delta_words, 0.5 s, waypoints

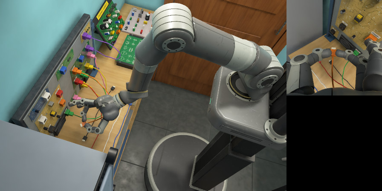R -148 941 472, -77 56 -31, -47 -16 87, 9, tips 0 -19 159, 30 95 176, 0 13 161, -30 94 176. Base. Camera 1946, 10 83 56, 99 -11 0

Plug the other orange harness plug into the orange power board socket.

R right 29 down 58 near 4 tipaway 14 ccw 30 tipright 9 close 9t500523482i500500500m500468478r500501500 B500500500
